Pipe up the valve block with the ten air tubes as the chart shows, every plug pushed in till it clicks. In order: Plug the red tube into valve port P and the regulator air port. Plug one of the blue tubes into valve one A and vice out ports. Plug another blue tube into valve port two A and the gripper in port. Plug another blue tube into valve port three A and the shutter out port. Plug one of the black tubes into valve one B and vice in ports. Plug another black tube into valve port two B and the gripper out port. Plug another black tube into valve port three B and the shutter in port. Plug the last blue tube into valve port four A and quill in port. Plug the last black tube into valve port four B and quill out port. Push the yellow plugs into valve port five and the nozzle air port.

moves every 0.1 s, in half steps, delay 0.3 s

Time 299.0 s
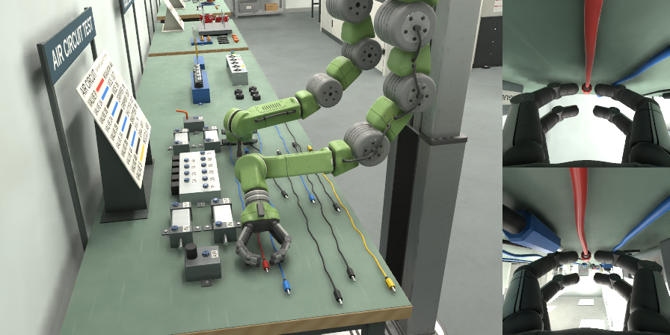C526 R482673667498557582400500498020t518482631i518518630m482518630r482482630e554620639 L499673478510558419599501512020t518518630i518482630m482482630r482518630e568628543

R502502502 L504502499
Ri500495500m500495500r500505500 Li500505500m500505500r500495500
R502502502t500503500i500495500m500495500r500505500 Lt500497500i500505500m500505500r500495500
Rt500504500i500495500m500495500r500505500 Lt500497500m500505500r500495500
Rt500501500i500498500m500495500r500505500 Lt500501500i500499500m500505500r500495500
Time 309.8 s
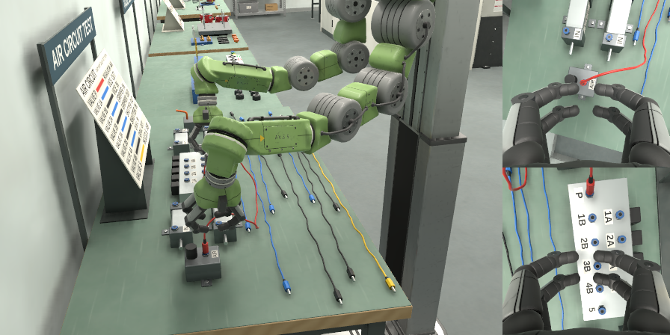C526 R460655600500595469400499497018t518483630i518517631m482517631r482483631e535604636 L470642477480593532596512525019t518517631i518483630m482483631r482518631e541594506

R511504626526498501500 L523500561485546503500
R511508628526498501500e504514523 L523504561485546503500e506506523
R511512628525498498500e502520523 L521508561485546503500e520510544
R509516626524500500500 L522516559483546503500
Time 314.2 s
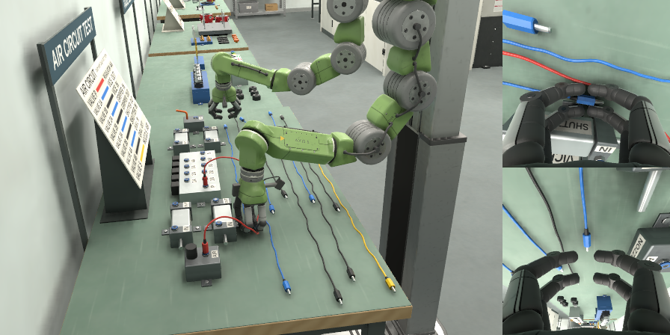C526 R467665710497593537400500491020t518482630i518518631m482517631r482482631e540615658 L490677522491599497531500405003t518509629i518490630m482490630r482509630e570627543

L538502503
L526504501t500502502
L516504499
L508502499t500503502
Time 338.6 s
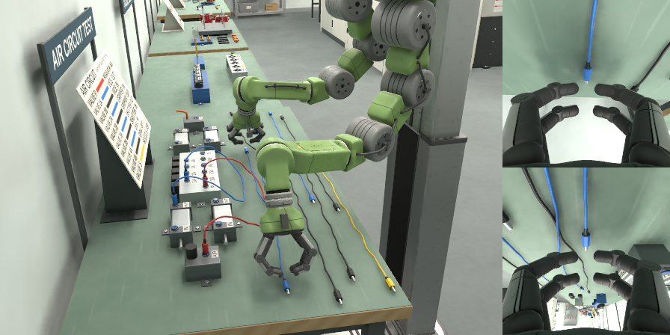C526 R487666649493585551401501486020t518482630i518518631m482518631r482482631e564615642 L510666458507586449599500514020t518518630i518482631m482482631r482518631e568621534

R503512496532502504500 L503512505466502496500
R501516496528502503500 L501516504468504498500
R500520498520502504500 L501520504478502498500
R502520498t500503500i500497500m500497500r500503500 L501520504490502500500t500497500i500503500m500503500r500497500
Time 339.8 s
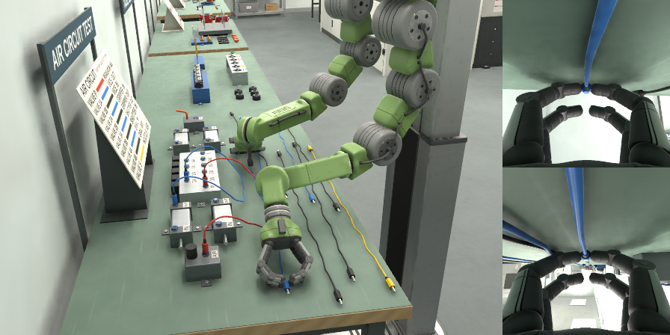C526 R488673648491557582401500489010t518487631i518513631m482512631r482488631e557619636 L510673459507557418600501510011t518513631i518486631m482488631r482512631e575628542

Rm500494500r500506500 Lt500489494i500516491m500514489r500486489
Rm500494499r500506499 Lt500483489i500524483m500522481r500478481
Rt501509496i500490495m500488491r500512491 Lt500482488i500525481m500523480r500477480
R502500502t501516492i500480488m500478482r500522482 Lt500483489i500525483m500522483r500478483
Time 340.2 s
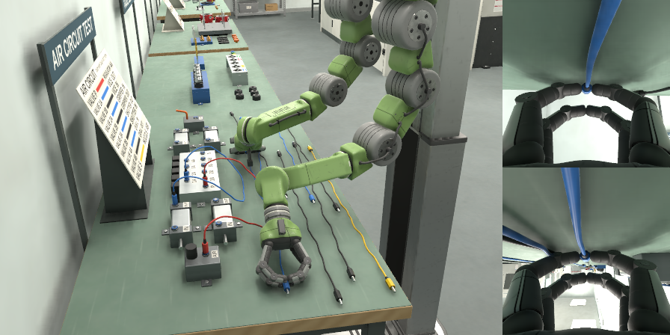C526 R487673648491557581401500489012t518485630i518513630m482506632r482493632e557619636 L510673459508557418600501510011t518514630i518487630m482493631r482507631e575628542

R502494500t500520487i500473480m500472474r500528474 L502492502t501482488i500527481m500523482r500476482
R502486498 L502486502
R502480498t500517489i500475482m500474479r500526479 L500480502t500484489i500525482m500522484r500478484
R502480500t500513492i500479487m500479484r500521484 L502480502t499487492i500521487m500517488r500483488
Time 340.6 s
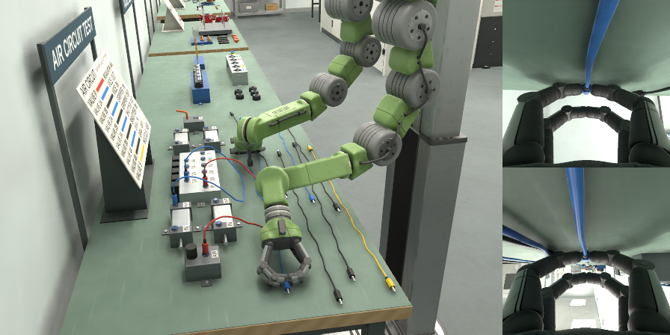C526 R487673648491557581401500489008t519487629i518512629m482505632r482494632e557619636 L510673459508557418600501510008t518512629i518488629m482495628r482505628e575628542

R502486500t500509495i500484492m500484490r500516490 L504484503t499491494i500515491m500512492r500488492
R502490500t500508495i500486492m500485490r500515490 L504490503t500492495i500514492m500511493r500489493
L502494502498498500500m500511494
Rm500485490
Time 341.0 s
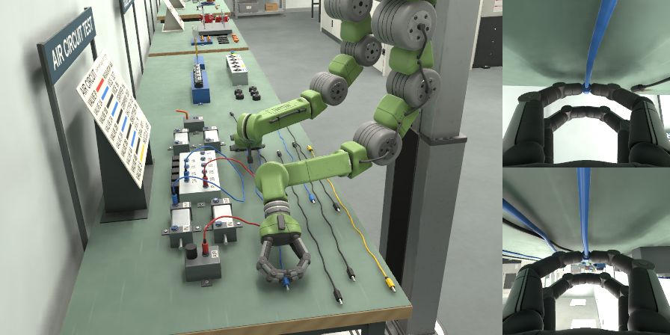C526 R488670648491558581401500489007t518489630i518512630m482505631r482495631e558618636 L510670459508557419600501510007t518511630i518488630m482495629r482505629e575627542

L500498500500500500500
hold
hold
R502494500 L505488505
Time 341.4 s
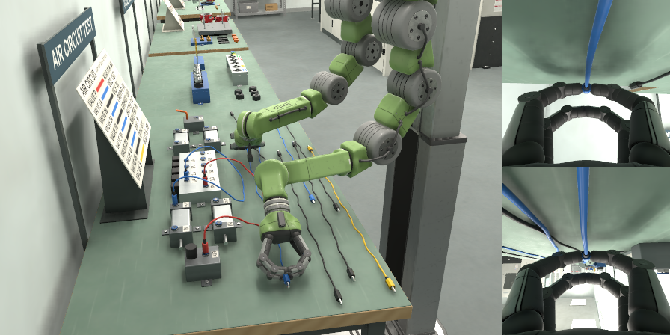C526 R488668647491557581401500489007t518489630i518512631m482505631r482495631e558618636 L510668460508557418599501511008t518512630i518488630m482495629r482505629e575627542

R504490499 L510476510502498502500
R511482496496500501500 L536466515508488512500
R521476496492502501500 L560460519516478521500
R538472501487502502500 L548454527519472530500t500491494i500515491m500512492r500488492
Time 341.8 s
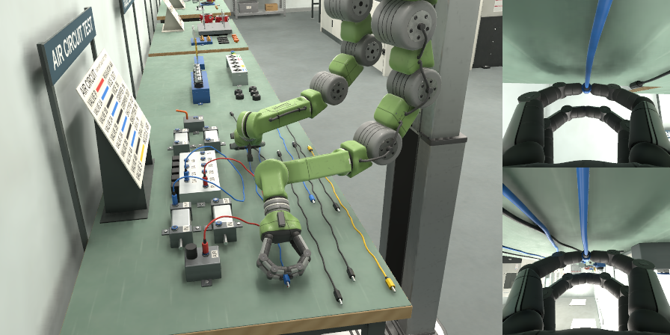C526 R487668647491557581401500489007t518489630i518512631m482505631r482495631e558618636 L510668460508557418599500510008t518512630i518488630m482495629r482505629e576627542

R548470505481504503500t500509494i500485491m500484489r500517489 L518450534520470532500t500489493i500518489m500515490r500485490
R537466509475506502500 L486448540522468533500t500487491i500521486m500517487r500483487
R514460511471506501500t500511493i500482489m500481487r500519486 L461448544524468533500t500485490i500523484m500520486r500480485
R488456512469506500500t500513492i500479487m500479485r500522484 L449448547524468533500t500484488i500525481m500522483r500478482
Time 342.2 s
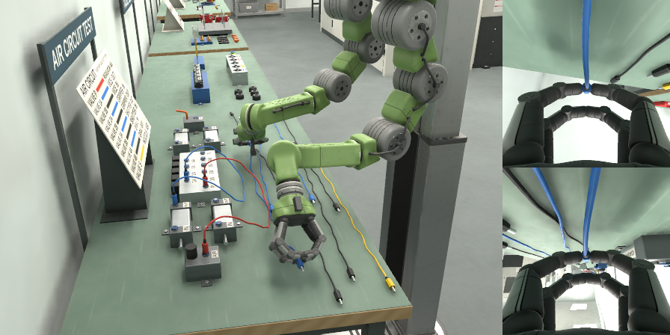C526 R490664646491561579401499490007t518489630i518512631m482505631r482495631e562616639 L518661463510564424597510521008t518512630i518488630m482495629r482505629e582625545

R469456513467506502500t500515490i500477484m500477482r500524481e488490500 L445450553524468533500t500482487i500527479m500524481r500476480
R461456513469508502500t500514491i500478485r500523482 L444454563524468533500e457474488
R459456513469506502500t500510494i500483490m500482488r500518488 L442460575524468533500
R459458515469506502500t500508495i500486492m500485491r500515490 L439468590524470533500
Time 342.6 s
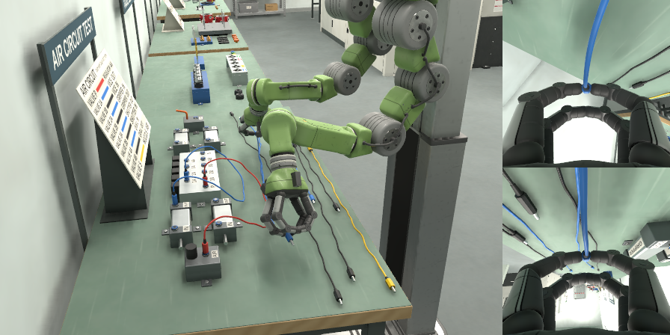C526 R496656648493577564400496494007t518489630i518512631m482505631r482495631e569612643 L513649474507579439582530548007t518511630i518488630m482495629r482505629e576620542

R462462517469506502500 L438476603523472531500
R461468521469506502500 L437484608519474528500
R461476523469504502500 L439490611518476526500
R462488528469504502500 L439492613518478524500
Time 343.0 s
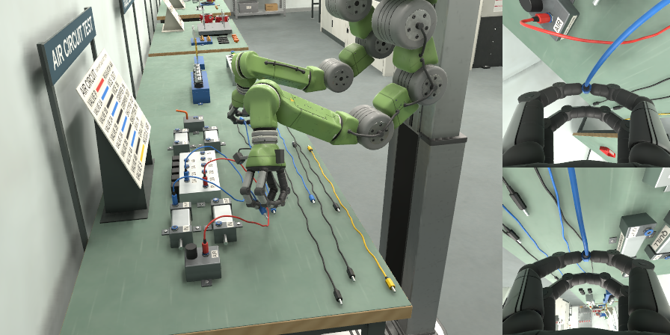C526 R488648650494588546400494499007t518489630i518512631m482505631r482495631e562608642 L501642487499588452563537568007t518511630i518488630m482495629r482505629e569614541

R465498534467506504500 L439494613520478524500
R467504537467506504500t501509494i500485491m500484489r500517489 L439496613520480524500
R467508537469506504500t501511493i500482488m500481487r500519486 L439498613518480526500e471494523
R467510537469506502500t500513492i500479486m500479484r500522484 L437498612518478526500e469498525
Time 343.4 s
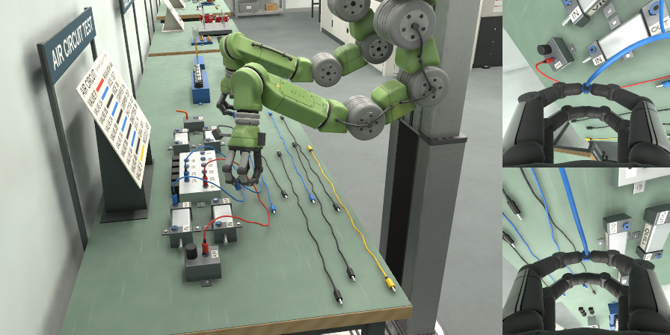C526 R478642654495597522400494505007t518489630i518512631m482505631r482495631e554604644 L485639513488593464539538584007t518511630i518488630m482495629r482505629e564609544

R467510537469504502500t499515490i500477484m500477482r500524481 L437500612518478526500e466498528
R467508537469504504500t499516489i500475482m500475479r500526479 L437498612518478526500
R467510537469506504500t500518487i500473479m500473476r500528476 L439500613518478526500
R467510537469506504500 L439498613518480526500
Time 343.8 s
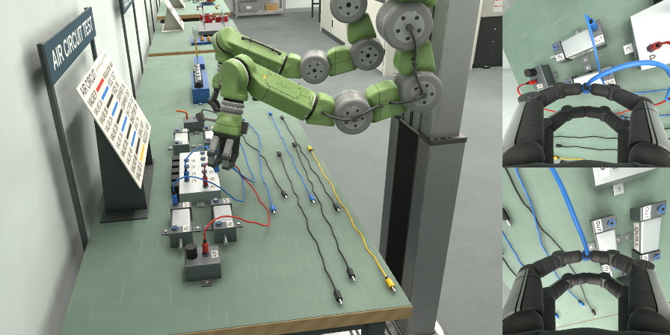C526 R470645661494600498401495511007t519489630i518512631m482505631r482495631e547603649 L471639537476593473518532593007t518511630i518488630m482495629r482505629e558607549

R467510535469506504500 L439500613518480526500t500481487i500528479m500525481r500475480
R469508535469506504500 L439502609518478526500
R468508533469506504500 L442508603518478526500
R468508531471506503500 L454528583518480526500
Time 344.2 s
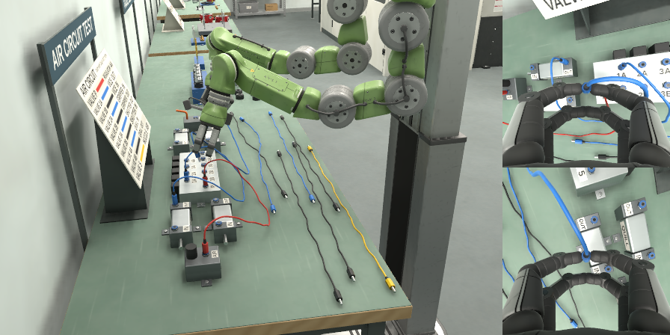C526 R463646668492597477401496516007t518489630i518512630m482505631r482495631e538600658 L458639558466591478500524597007t518511630i518488630m482495629r482505629e550605556

R473506527475506504500 L469548555516482523500
R482502519481504503500 L484554530513486519500
R490500510489502502500 L496544509510492514500
R497498504495502503500t501516489i499474481m500474479r500526479 L502526498
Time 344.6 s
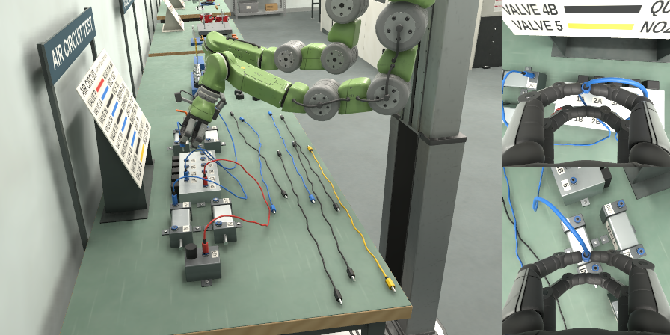C526 R454649676489588453402499521007t518489630i518512631m482505631r482495631e529597668 L444641582452586482479509597007t518511630i518488631m482495629r482505630e544604565

Rt501513492i499479486m500479485r500521484 Lt500482487i500528480m500523481r500476481
Rt500509494i499484490m500484489r500516489 L502500498t500486490i500523485m500519486r500480486
Rt499508495i499486492m500485491r500515490 Lt500489493i500518490m500514491r500485491
Ri499486492 Lt500490494i500516491m500512492r500487492
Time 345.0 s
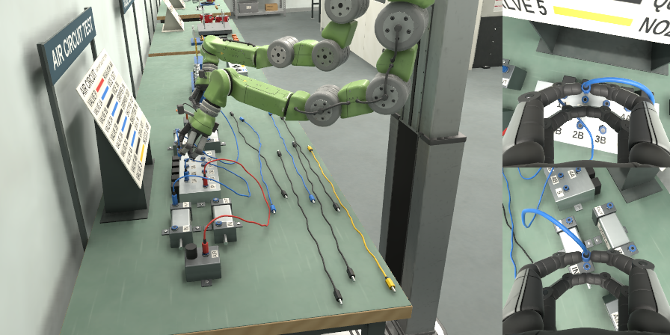C526 R451650679487582444403500523007t518489630i518512631m482505631r482495631e525595673 L441651587446582483471500596007t518511630i518488631m482495629r482505630e546609565

Ri499486492
hold
hold
hold
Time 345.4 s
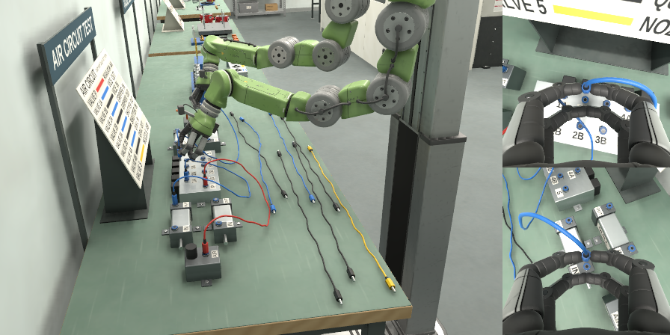C526 R451650679486582444403500523007t518489630i518512631m482505631r482495631e525596673 L441651587445582484471500596007t518511631i518488631m482495630r482505630e546609565

hold
R503498494 L501498494
hold
L503498496
hold
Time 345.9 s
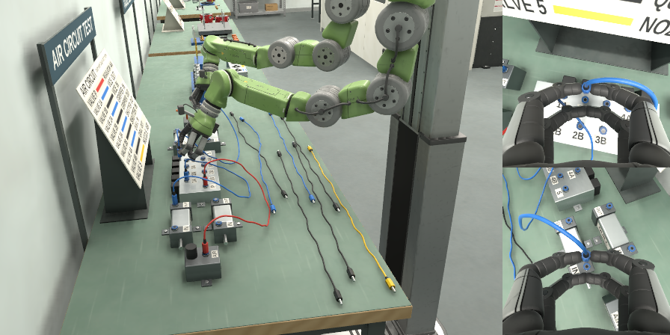C526 R451650679486582444403500523007t518489630i518512631m482505631r482495631e525596673 L441651586445582484472500596007t518511631i518488631m482495630r482505630e546609565

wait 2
R504506503 L508508499
R504516509 L516516503
R506524513 L520526504
R506528513500500500500i499486491m500485490 L520530504
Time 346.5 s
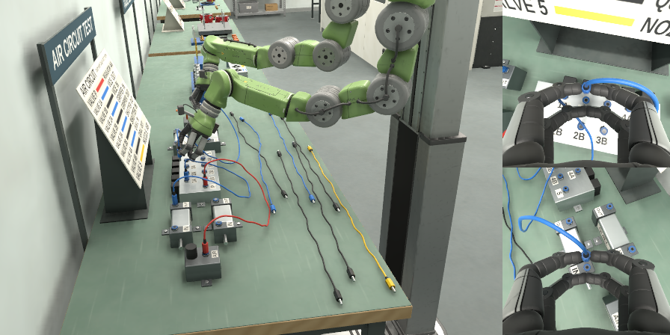C526 R451650678486582444403500523007t518489630i518512631m482505631r482495631e526596673 L441651586445582484472500596007t518511631i518488631m482495630r482505630e546609565

R504526509i499486491 L516530501
R504522503i499486491 L506524499
R502520498i499486491 L502526498
R503520496i499486491 L502526498t500488493i500519489m500515490r500484490
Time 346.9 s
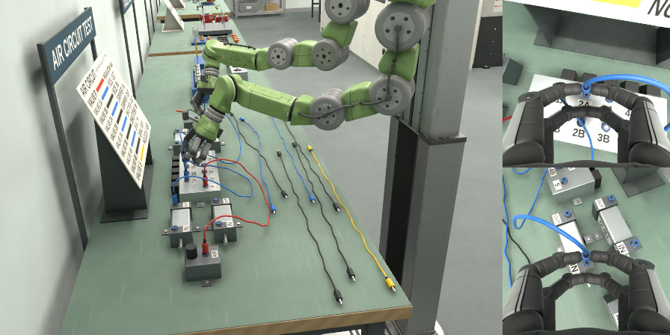C526 R451655681487582444403500523007t518489630i518512631m482505631r482495631e525597675 L444656587445582483471500596007t518511631i518488631m482495630r482505630e549611565

R503516496i499486491 L500520498t500486491i500521486m500518487r500482487
R502510498i499486492 L501514496t500485490i500524484m500520486r500479485
Rt501510494i499483490m500483488r500518488 Lt500483488i500526482m500522483r500477482
Rt501512493i499480488m500480486r500520485 Lt500481487i500528479m500524481r500475480
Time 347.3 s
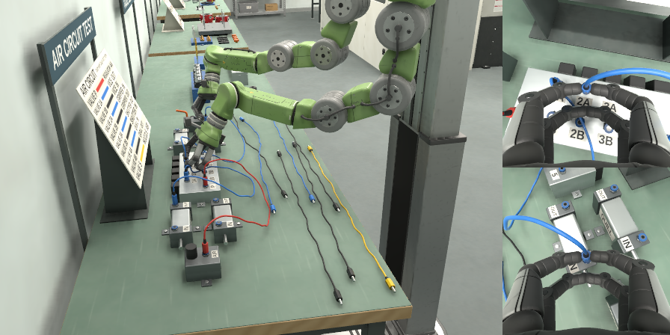C526 R451659681487582444403500523007t518489630i518512631m482505631r482495631e525599675 L445660587445582483471501596007t518511631i518488631m482495630r482505630e549613565

Rt500514491i499478485m500478483r500523482 L500508498t500481486i500529478m500525479r500474479
R503504496t500515490i499476483m500476480r500525480
Rt500517488i499474480m500474477r500527477
Ri499472480m500473477r500528476
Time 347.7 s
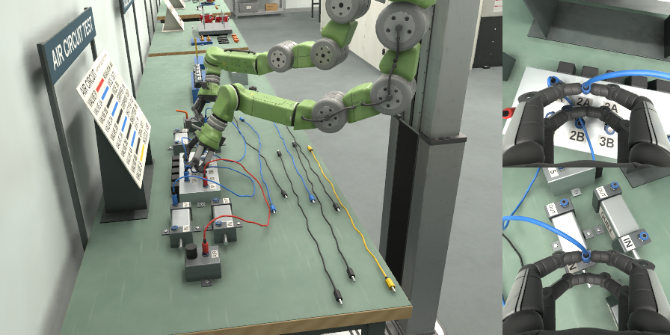C526 R451661682486582444403500523007t519489630i518512630m482505631r482495631e524600675 L445662587445582483471500596007t518511631i518488631m482495630r482505630e549613565

Ri499472480 L503502496
Ri499472479 L503490496
L500482498
L500484498t500482487i500528480m500524481r500476481
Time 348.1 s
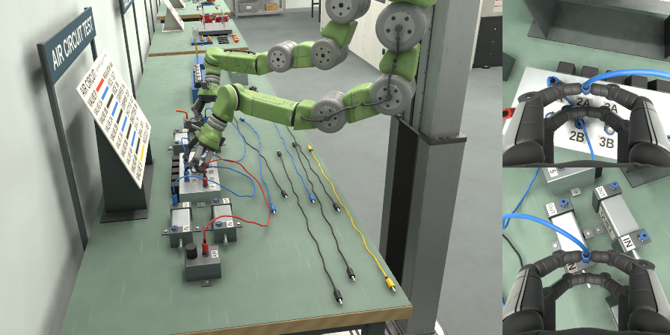C526 R451661682486582444403500523007t519489630i518512630m482505631r482495631e524600675 L445662587445582483471500596007t518511631i518488631m482495630r482505630e549613565

L502490498t500484488i500526482m500522483r500478483
L504496499t500487492i500521488m500517489r500483489
L504500499t500490494i500516491m500513492r500487492
hold
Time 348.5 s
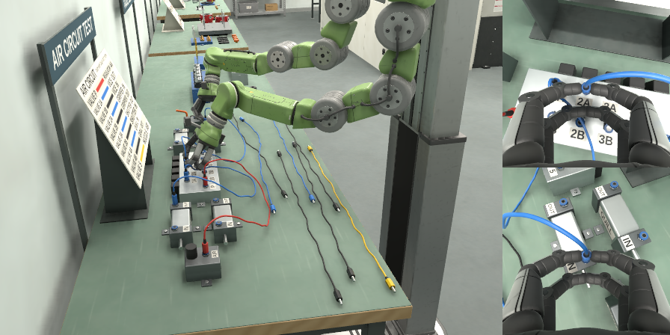C526 R451661682486582444403500523007t520489630i518512630m482505631r482495631e525600675 L445660587445582483471500596007t518511631i518488631m482495630r482505630e549612565

L502504498
L502508498
L502510498
L502512498
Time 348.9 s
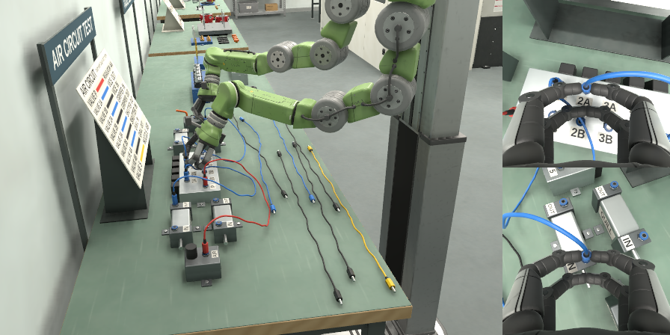C526 R451661682486582444403500523007t520489630i518512630m482505631r482495631e525600675 L445660587445582484472500596007t519511631i518488631m482495630r482505630e550612564

L502512498
Lt500488492i500519488m500516489r500484489
Lt500486491i500522486m500518487r500482487
Lt500484490i500524484m500521485r500479485
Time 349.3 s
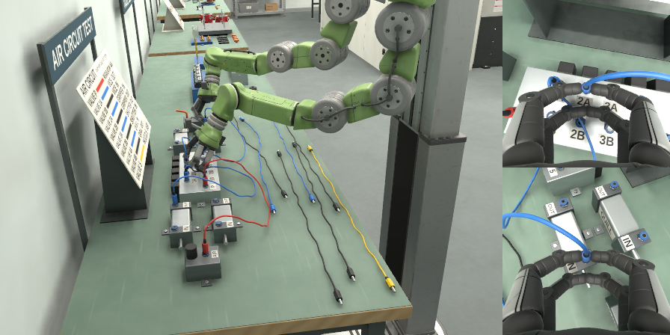C526 R451661682486582444403500523007t520489630i518512630m482505631r482495631e525600675 L445662587445582483471500596007t519511631i518488631m482495630r482505630e550613564

Lt500483488i500526481m500523483r500477482
L502500498t500480485i500530477m500526478r500474478
L502492498
L502486498
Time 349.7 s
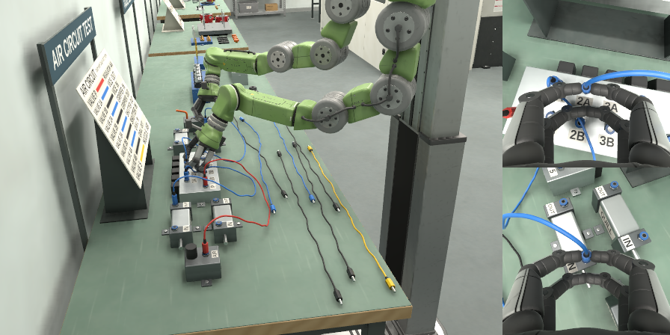C526 R451661682486582444403500523007t520489630i518512630m482505631r482495631e525600675 L445662587445582483472500596007t519511631i518488631m482495630r482505630e550613565

L502486498t499482487i500528479m500524481r500476480
L500490498t499485490i500523484m500519486r500480485
L496496497t500489493i500518489m500514491r500486490
L494498497t500490494i500516491m500513492r500487492
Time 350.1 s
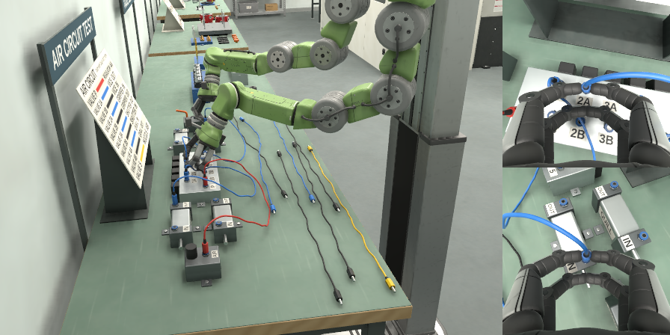C526 R451661682486582444403500523007t520489630i518512630m482505631r482495631e525600675 L445661587445582483472500596007t519511631i518488631m482495630r482505630e550613565

L498500498
L500502498
L502506498
L502510498
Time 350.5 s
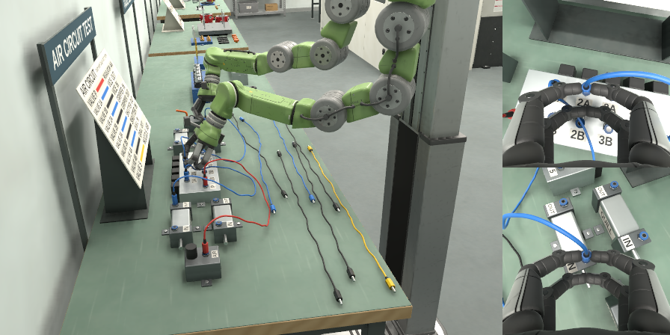C526 R451661682486582444403500523007t520489630i518512630m482505631r482495631e525600675 L445660587445582483472500596007t519511631i518488631m482495630r482505630e549612565

L502514498
L502512498
Lt500488492i500519488m500516489r500484489
Lt500486491i500522486m500518487r500482487
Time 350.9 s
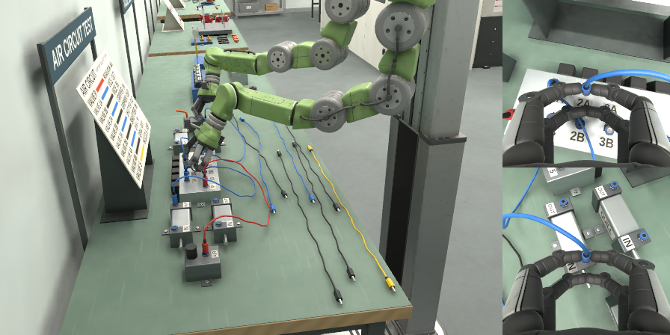C526 R451661682486582444403500523007t520489630i518512630m482505631r482495631e525600675 L445661587445582483471500596007t518511631i518488631m482495630r482505630e549612565

Lt500484490i500524484m500521485r500479485
Lt501483488i500526481m500523482r500477482
L503502496t501480485i500530477m500526478r500474478
Rt499517488i501472479 L503492496
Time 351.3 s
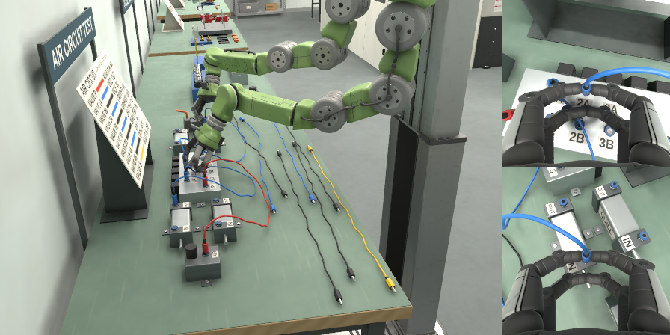C526 R451661682486582444403500523007t520489630i518512630m482505631r482495631e525600675 L444662587445582483471500596007t518511631i518488631m482495630r482505630e549613565

Ri501472479 L500486498m500526479
Ri501472479 L500488498
Ri501472479 L502492500t499484489i500526482m500522484r500478483
Ri501472479 L504494503t499487492i500521487m500517489r500483488
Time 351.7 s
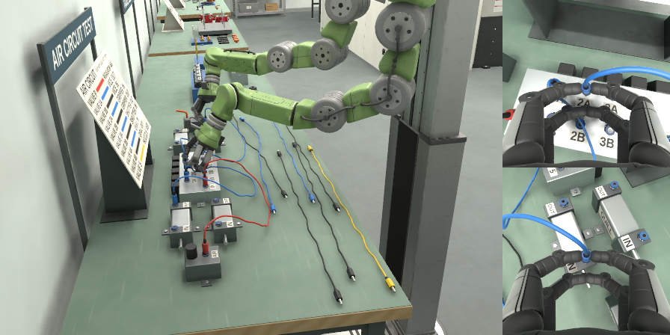C526 R451661682486582444403500523007t519489630i518512630m482505631r482495631e525600675 L445661587445582483472500596007t520511631i518488631m482495630r482505630e549613565

Ri502472479 L504496503t499490494i500516491m500513492r500487492
Ri502472479 L504500501
Ri502472479 L504504499
Ri502472479 L502506498
